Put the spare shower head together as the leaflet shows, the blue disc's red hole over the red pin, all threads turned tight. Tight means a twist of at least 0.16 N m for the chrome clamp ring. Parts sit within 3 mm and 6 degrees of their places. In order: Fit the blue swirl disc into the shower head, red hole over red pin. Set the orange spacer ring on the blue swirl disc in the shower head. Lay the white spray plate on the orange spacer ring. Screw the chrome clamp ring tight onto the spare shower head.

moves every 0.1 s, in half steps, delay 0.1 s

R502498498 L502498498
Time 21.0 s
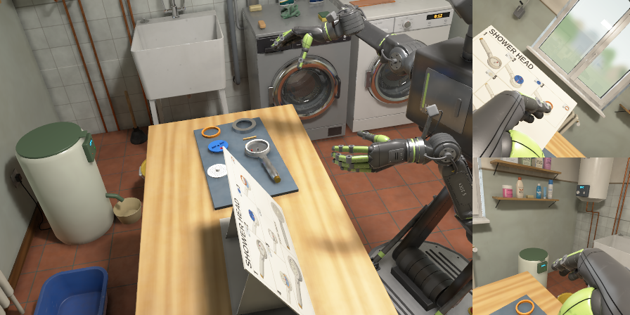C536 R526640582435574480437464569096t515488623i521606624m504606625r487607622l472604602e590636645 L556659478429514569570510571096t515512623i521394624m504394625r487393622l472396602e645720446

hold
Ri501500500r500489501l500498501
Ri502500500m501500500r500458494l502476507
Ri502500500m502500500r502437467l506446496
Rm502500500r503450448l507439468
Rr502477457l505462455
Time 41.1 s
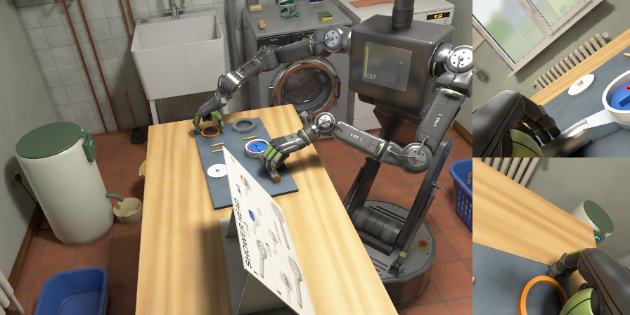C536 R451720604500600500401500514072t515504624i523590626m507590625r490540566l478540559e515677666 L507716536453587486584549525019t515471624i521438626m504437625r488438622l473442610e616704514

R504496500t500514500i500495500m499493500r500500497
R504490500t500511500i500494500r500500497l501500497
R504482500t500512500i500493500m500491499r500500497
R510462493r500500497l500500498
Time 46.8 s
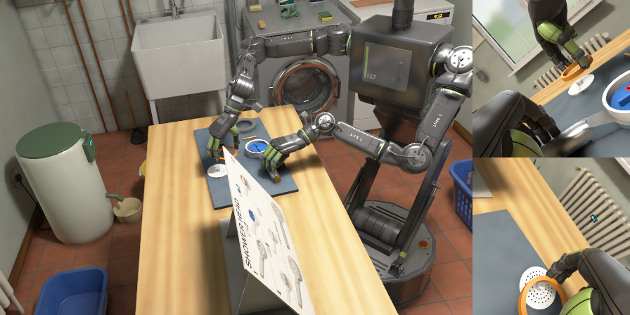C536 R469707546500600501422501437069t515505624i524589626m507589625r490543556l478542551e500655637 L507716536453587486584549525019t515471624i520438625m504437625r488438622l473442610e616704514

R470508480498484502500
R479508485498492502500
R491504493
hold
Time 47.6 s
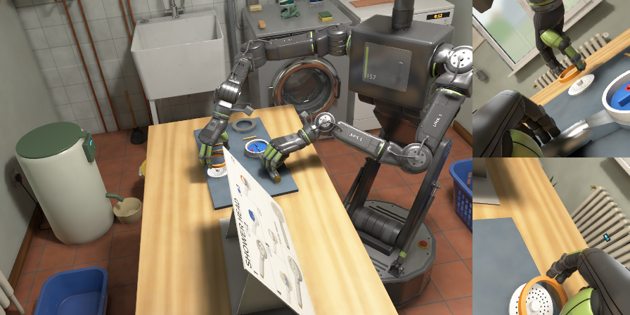C536 R463709542500600500432500427069t515505624i524589626m507589625r490543556l478542551e500656635 L507716536453587486584549525019t515471624i520438625m504437625r488438622l473442610e616704514

R542472533
R551474538502502500500e505484546
R555480540e507486548
R559490542502504500500e509494547
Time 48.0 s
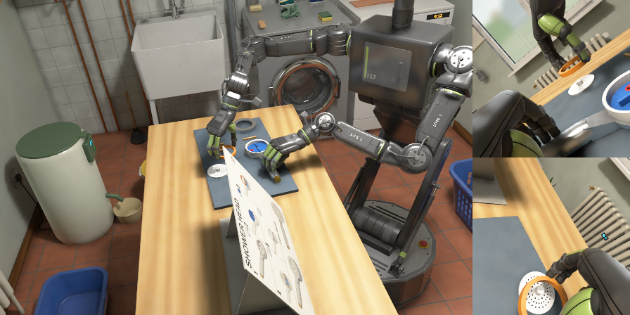C536 R471704549499600500431500428069t515505624i524589626m507589625r490543556l478542551e501654644 L507716536453587486584549525019t515471624i520438625m504437625r488438622l473442610e616704514

R559498544500506498500e511498547
R559500544500506498500e511494543
R557500544502506500500
R557500542502506500500
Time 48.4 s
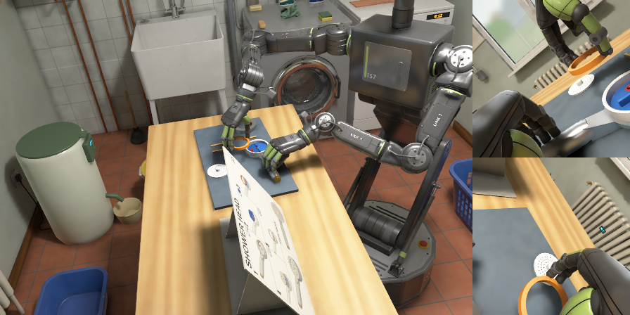C536 R484704559500600500428500430069t515505624i524589626m507589625r490543556l478542551e504653654 L507717536453587486584549525019t515471624i520438625m504437625r488438622l473442610e616705514

R553500540500506500500
R540502531500504500500
R527500518
R515498507502502498500
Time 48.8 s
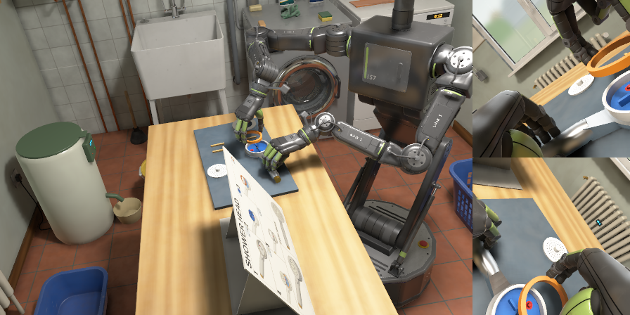C536 R493704566499600499426499433069t515505624i524589626m507589625r490543556l478542551e506653659 L507716536453587486584549525019t515471624i520438625m504437625r488438622l473442610e616704514

hold
hold
hold
hold
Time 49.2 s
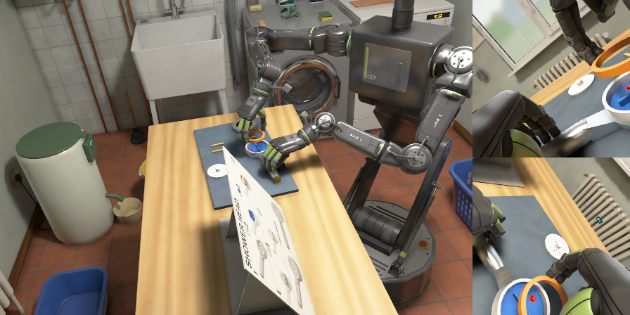C536 R494704567500600500425500434069t515505624i524589626m507589625r490543556l478542551e506653660 L507716536453587486584549525019t515471624i520438625m504437625r488438622l473442610e616704514

hold
R500498500
hold
R502498500
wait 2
R506504496
R510510493502500500500
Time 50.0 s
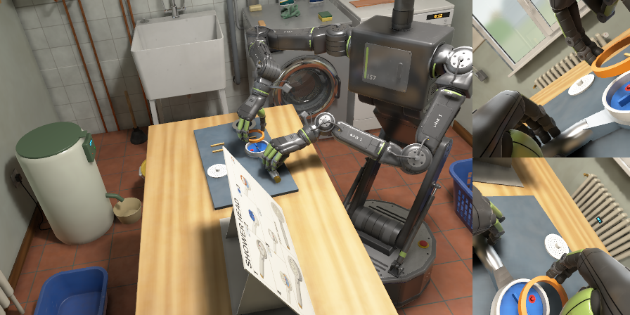C536 R494704567500600500425500434069t515505624i524589626m507589625r490543556l478542551e506653659 L507716536453587486584549525019t515471624i520438625m504437625r488438622l473442610e616704514

R513518491504500498500
R513524491
R508524495
R504520498500500500500
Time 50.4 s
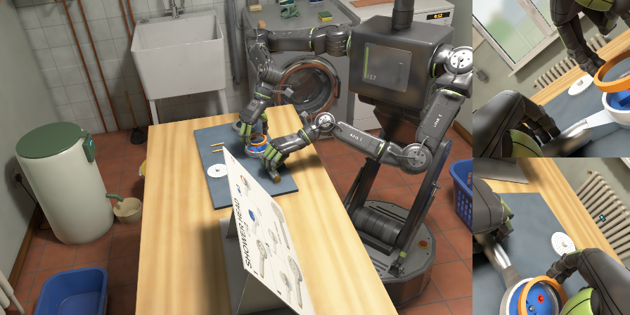C536 R496708565501600502425502434069t515505624i524589626m507589625r490543556l478542551e505654657 L507716536453587486584549525019t515471624i520438625m504437625r488438622l473442610e616704514

R504514500
R504512500
R502508500
R502504500
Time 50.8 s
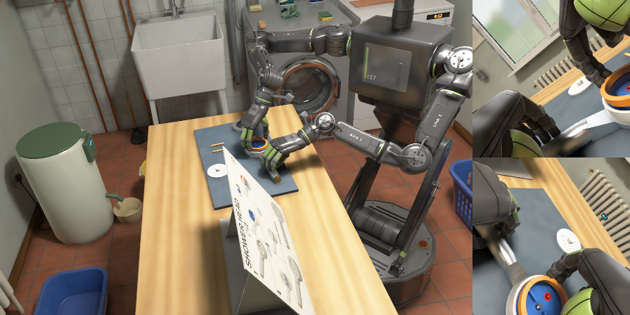C536 R496712565502600502425503433069t515505624i524589626m507589625r490543556l478542551e505655657 L507716536453587486584549525019t515471624i520438625m504437625r488438622l473442610e616704514

R502500500
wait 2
Rt500507500i500497500m500497500
Rt500501500i500500501m500500501
R502498500t500498500i500502500m500502500
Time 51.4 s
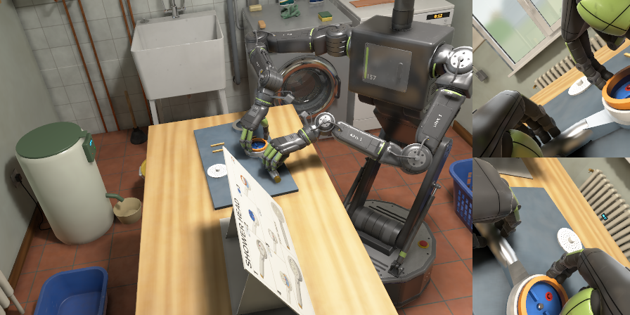C536 R496713565501600502425502433070t514504624i524589626m506589625r490543556l478542551e505656657 L507716536453587486584549525019t515471624i520438625m504437625r488438622l473442610e616704514

Rt500496500i500504500m500505500
Rt500492500i500508500m500508500r500499502l500499501
Ri500506500r500497503l501497503
Rr500498506l501498505
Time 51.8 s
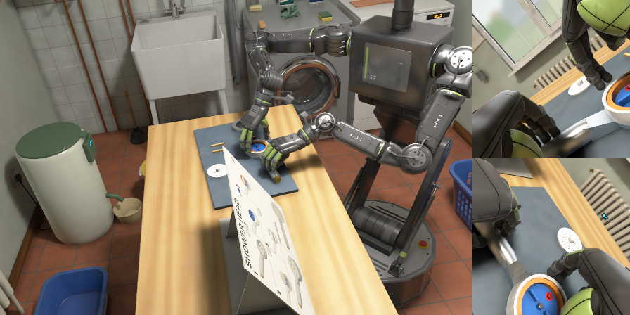C536 R496713565502600502425502434083t514498624i524596626m507596625r490542557l478541551e505656657 L507716536453587486584549525019t515471624i520438625m504437625r488438622l473442610e616704514

Ri500500499r500499504
Rt501500500
Rr500500502l500501503
R502496500i500501500
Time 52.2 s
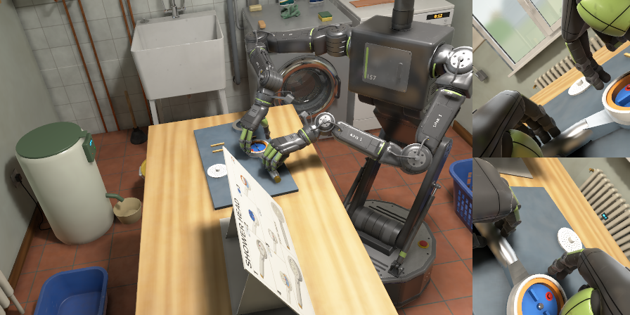C536 R496713565502600502425503433086t515496624i524596625m507598625r490540561l478539556e505656657 L507716536453587486584549525019t515471624i520438625m504437625r488438622l473442610e616704514

Rr500500502l500500502
R502496500r500500502l500500501
Rr500500502
Rr500500502l501500501
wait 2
R502490500l500499501
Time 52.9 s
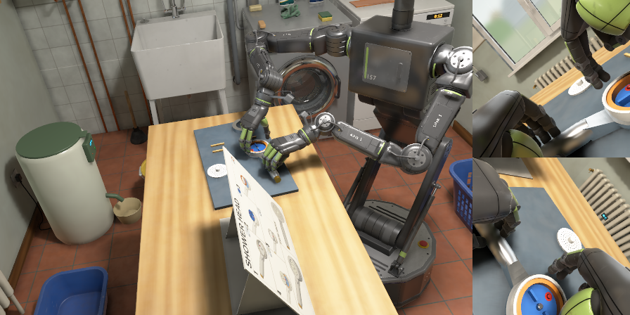C536 R496713565502600502425502433087t515496624i524597625m507598625r490540566l479540559e505656657 L507716536453587486584549525019t515471624i520438625m504437625r488438622l473442610e616704514

R500480498t500507500i500494500m500494500
R487468489500498500500t500513500i500488500m500488500
R468460476500496500500t500512500i500488500m500488500
R445470460500490500500t500512500i500489500m500488500
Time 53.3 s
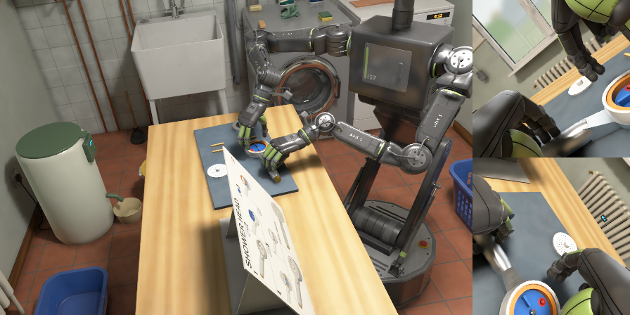C536 R494708563502600502426502433069t515505624i524589626m507589625r490540566l479539560e505655656 L507716536453587486584549525019t515471624i520438625m504437625r488438622l473442610e616704514

R426484447498484500500t500502500i500499500m500499500l500500499e487492459
R418498442498478502500t500507500i500497500m500497500r500500499l500500498
R415504440496476502500t500503500i500496500m500496500r500500501l501500500
R418512442496476502500t500504500r500500501
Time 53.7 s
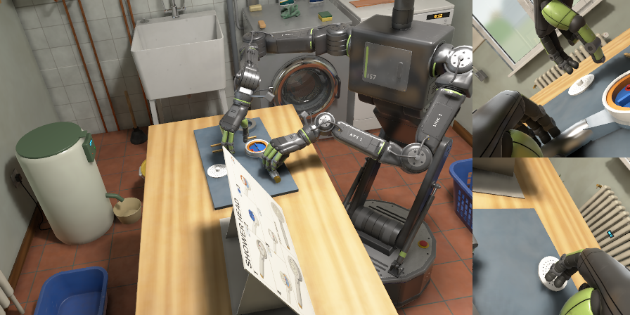C536 R475706550501600502437502422053t515514624i524581626m507582626r490540565l479539559e501654645 L507716536453587486584549525019t515471624i520438625m504437625r488438622l473442610e616704514

R422512447496480502500t500503500i500498500m500498500r499500500
R443512460498486502500t500499500m500499500
R466510474t499500500i500499500
R485504489498498502500
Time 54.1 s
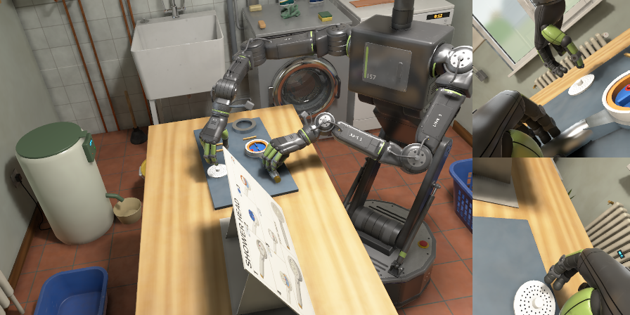C536 R462710542501600501445501416049t515515624i524579626m506579626r490540566l479539560e500656634 L507716536453587486584549525019t515471624i520438625m504437625r488438622l473442610e616704514

Rr501500500
hold
hold
R502506498t500505500i500495500m500495500
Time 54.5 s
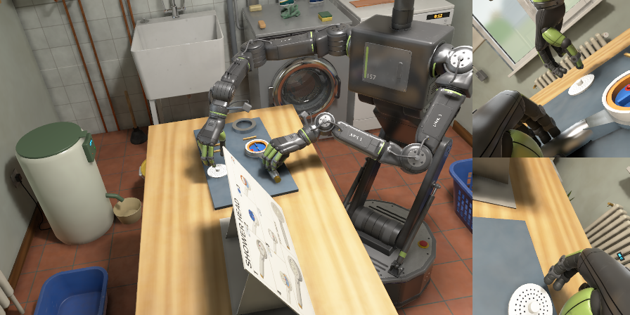C536 R461710541500600500446500416049t515515624i524578626m506579626r490540566l479539560e500657633 L507716536453587486584549525019t515471624i520438625m504437625r488438622l473442610e616704514

R500516498
R498524496t500505500i500495500m500495500
R498528496t500504500i500495500m500494500
R500528498t500504500
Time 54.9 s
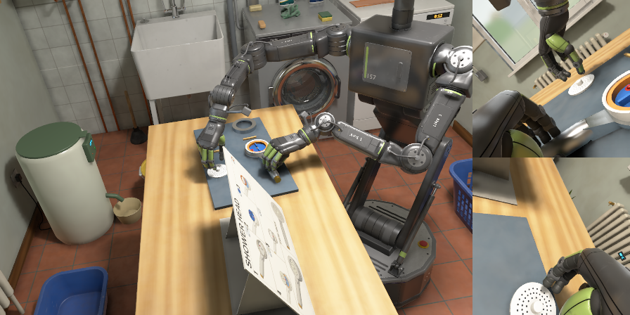C536 R460715541500600500446500416037t515521625i524572626m506572626r491540566l479539560e500659632 L507716536453587486584549525019t515471624i520438625m504437625r488438622l473442610e616704514

R500522500t500504500i500494500m500494500
R502514502t500505500i500494500m500494500
R502508500t500505500i500494500m500494500
Rt500505500i500494500m500494500
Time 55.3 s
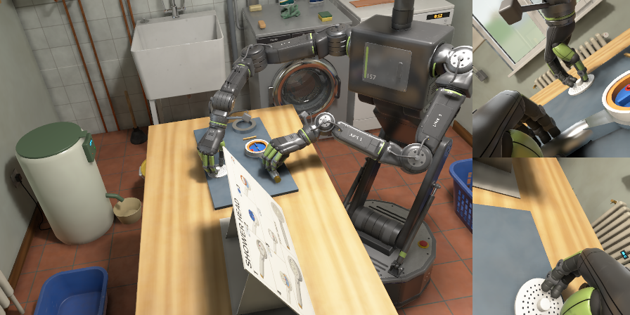C536 R460719541500600500446500416024t515526625i524565626m506565626r491540566l479539560e501660632 L507716536453587486584549525019t515471624i520438625m504437625r488438622l473442610e616704514

Rt500505500i500494500m500494500
Rt500505500i500494500m500494500
Rt500505500i500494500m500494500
Rt500506500i500494500m500494500
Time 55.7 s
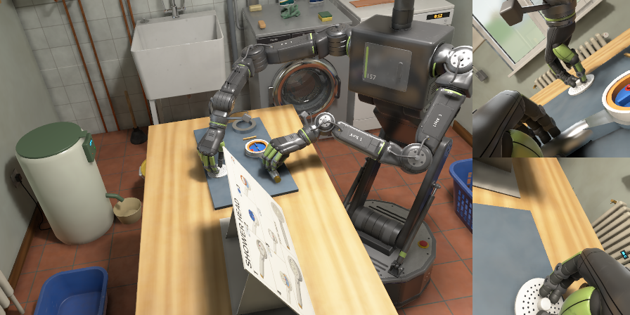C536 R460719541500600500446500416013t515530625i524559626m506558626r491540566l479539560e501660632 L507716536453587486584549525019t515471624i520438625m504437625r488438622l473442610e616704514

Rt500506500i500493500m500494500
Rt500504499i499497499m500498499
Rt501508497i499496498m500497498r499500499l500500499
Rt501513496i498495497m499496497r500500497l500500497
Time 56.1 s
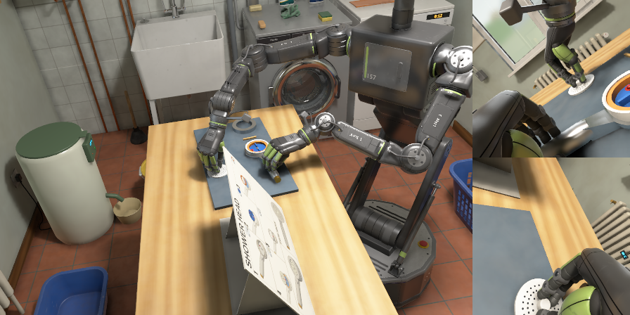C536 R460719541500600500446500416009t515532625i524555626m507555626r490540566l479539560e501660632 L507716536453587486584549525019t515471624i520438625m504437625r488438622l473442610e616704514

Rt502514496m499495497
Rr500500497l501500497
R502492502i499494497r500500497l501501497
R504482502e498486502
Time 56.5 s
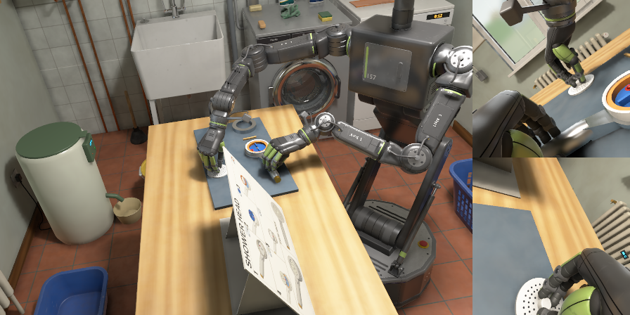C536 R460719541500600500446500416007t515533625i524556626m506555625r490540562l479539556e501660632 L507716536453587486584549525019t515471624i520438625m504437625r488438622l473442610e616704514

R508460503t501512496i498493497r500500497l500500498
R515442509r500500497l500500498
R523430518
R534428528
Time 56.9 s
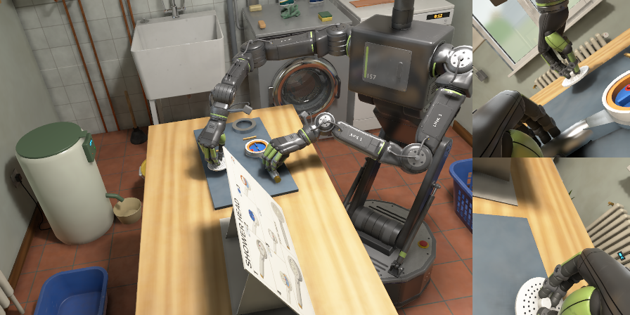C536 R463708543500600500446500416007t515534624i524556625m506555625r491540559l479540553e500655636 L507716536453587486584549525019t515471624i520438625m504437625r488438622l473442610e616704514

R551448540r499501498l500501499
R564472552
R573490561502500500500
R577500563r500501499l500501499
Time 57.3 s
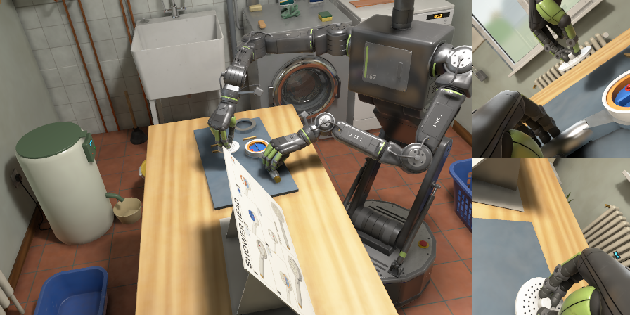C536 R475701553499600500446499416007t515534624i524556625m506555625r490541557l479541552e502653649 L507716536453587486584549525019t515471624i520438625m504437625r488438622l473442610e616704514

R577504563
R572504557
R555504542r500502499
R536502525
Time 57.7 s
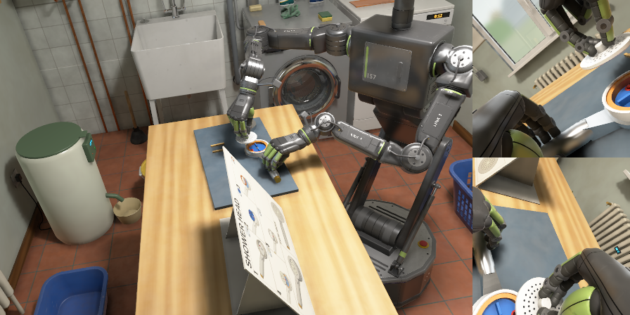C536 R489701565499600500446499416007t515534624i524556625m506555625r490542556l478541551e507652662 L507716536453587486584549525019t515471624i520438625m504437625r488438622l473442610e616704514

R517500511
hold
R502498500
hold
R504498500
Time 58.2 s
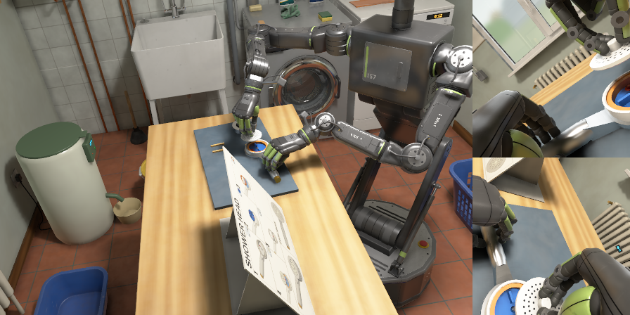C536 R491702567500600500446500416007t515534624i524556625m506555625r490543556l478541551e508652664 L507716536453587486584549525019t515471624i520438625m504437625r488438622l473442610e616704514

R508504497
R514512497502500502500
R522522494
R524528492502500504500e495502492
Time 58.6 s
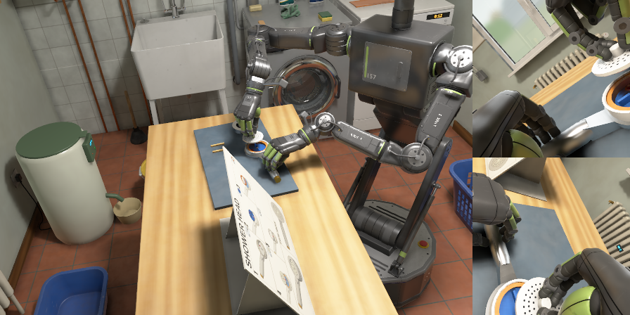C536 R493704566499600501446500416007t515534624i524556625m506555625r490543556l478541551e508652663 L507716536453587486584549525019t515471624i520438625m504437625r488438622l473442610e616704514

R518528495
R510522497
R506520500
R502514498
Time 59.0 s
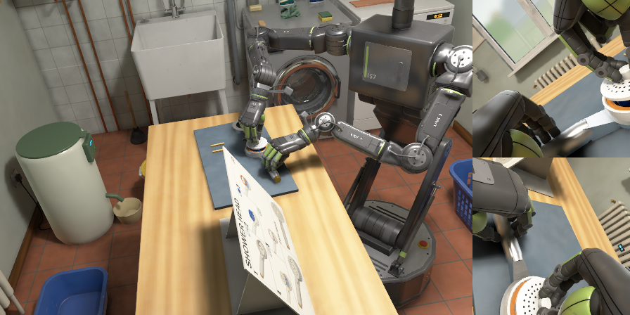C536 R496710565498600502446500416007t515534624i524556625m506555625r490543556l478541551e507654662 L507716536453587486584549525019t515471624i520438625m504437625r488438622l473442610e616704514

R502508500
R502504500t500511497 Lt501475491i500517494r499501500
hold
hold
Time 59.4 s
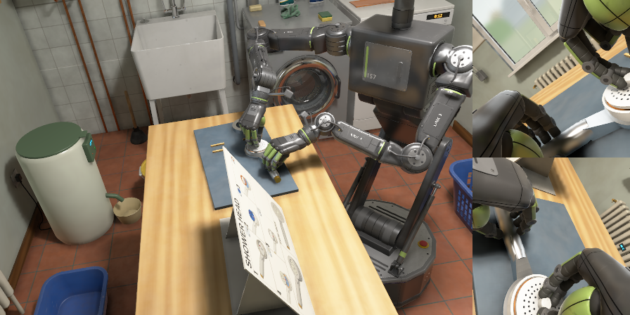C536 R496712565498600502446500416007t515533624i524556625m506555625r490543556l478541551e507654661 L507716536453587486584549525019t515471624i521438626m504437625r487438622l473442610e616704514

hold
R502500500
R502502498
R502502498
R502502500
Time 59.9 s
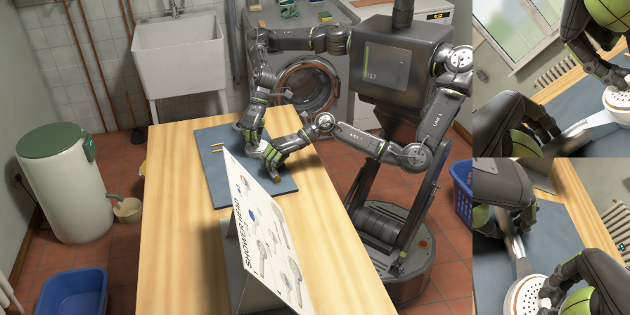C536 R495712565498600502446500416007t514533624i524556625m506555625r490543556l478541551e507654661 L507716536453587486584549525019t515471624i522438626m504437625r487438622l473442610e616704514

R502504500
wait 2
R502502502t501509497i499495498m500497498
R502500502t500503499i500498499m500499499
R502498500t500499500i500501500m500501500
R502496500t500497500i500503500m500503500
R502492500t500495500i500505500m500505500
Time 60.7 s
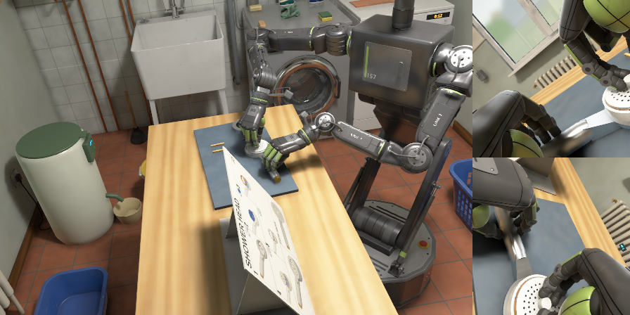C536 R495712565498600502446500416010t514532624i524557625m506556625r490543556l478541551e507654661 L507716536453587486584549525019t515471624i522438626m504437625r487438622l473442610e616704514

R502490500t501492500i500510500m500512500r500498504l500499501
Rt501496500i500508500m500509500r500499504l501498505
Rt501499500r500498507l500499504
Ri500501500l500499503
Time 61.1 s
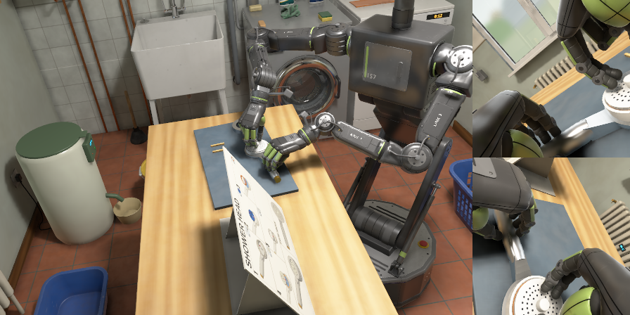C536 R495711565498600502446500416026t515526624i524566625m506567625r490541560l478540555e507654661 L507716536453587486584549525019t515471624i522438626m504437625r487438622l473442610e616704514

Rt500501500r500500503l500500502
Rt500495500i500506500m500506500r500500502
R502490502t500483500i500518500m501517500r500500502l501500502
R502482504t500471500i500529500m500528500 Lt502475491r501502500
